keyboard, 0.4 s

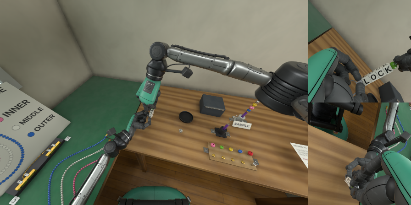R -3 337 307, 9 94 33, -50 32 -80, 1, tips 16 37 124, 24 51 126, 7 55 124, -10 43 56, -22 42 51. L -13 425 306, 97 0 26, 26 -1 -97, 0, tips 18 -36 106, 19 -55 108, 7 -44 64, -10 -42 57, -22 -41 52. Base. Head 0 38. Camera 1282, 0 72 69, 100 0 0

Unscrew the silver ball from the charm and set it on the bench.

R> d2 w1 i5 q41 j2 x1 L> middle 0 0 1 ring 0 0 1
